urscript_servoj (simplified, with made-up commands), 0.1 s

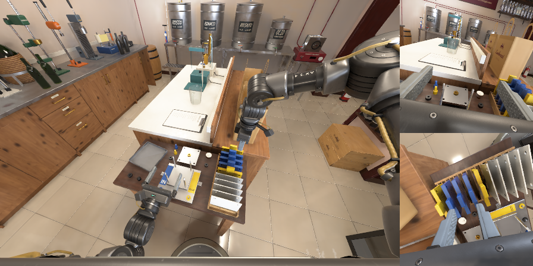R joints 110 21 -125 101 -61 15 103, 528 -196 1125, -3 -2 -100, -90 44 2, 34. L joints 3 34 -78 128 65 -10 0, 410 144 1078, 96 -26 0, -26 -96 0, 110. Torso joints 919. Base. Head 0 46. Camera 131 1 1616, 70 0 -72, 0 -100 0
right: servoj([1.9276, 0.3632, -2.1797, 1.7576, -1.0668, 0.2637, 1.8012])
right: rq_move(175)
left: servoj([0.0465, 0.5971, -1.3573, 2.2323, 1.1336, -0.1814, -0.0047])
left: rq_move(0)
set_torso([0.919])
set_base([0.000, 0.000, 0.0000])
set_head([0.0012, 0.8000])

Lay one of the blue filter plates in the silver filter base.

right: servoj([1.8485, 0.3293, -2.1866, 1.7702, -1.0111, 0.1603, 1.6993])
left: servoj([0.0457, 0.5980, -1.3577, 2.2303, 1.1334, -0.1783, -0.0024])
set_base([0.000, 0.000, 0.0003])
set_head([-0.0003, 0.7999])
